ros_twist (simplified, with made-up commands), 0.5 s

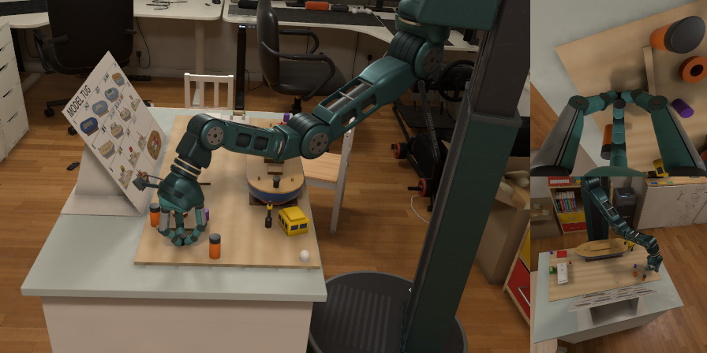R 490 474 28, 0 0 -100, -45 -89 0, 9, tips 0 -12 152, 12 7 153, -11 6 153. Base. Camera 105 1292 716, 21 -84 -51, -96 -28 6

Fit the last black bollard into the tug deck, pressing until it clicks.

twist: {linear: {x: 0.000, y: 0.001, z: 0.047}, angular: {x: 0.00, y: 0.00, z: 0.00}}
gripper: {position: 0.000}
thumb: {thumb_x: 0.000, thumb_y: -0.002, thumb_z: 0.001}
index: {index_x: 0.000, index_y: 0.000, index_z: 0.000}
middle: {middle_x: 0.000, middle_y: 0.000, middle_z: 0.000}
cmd_vel: {linear: {x: 0.000, y: 0.000}, angular: {z: 0.000}}
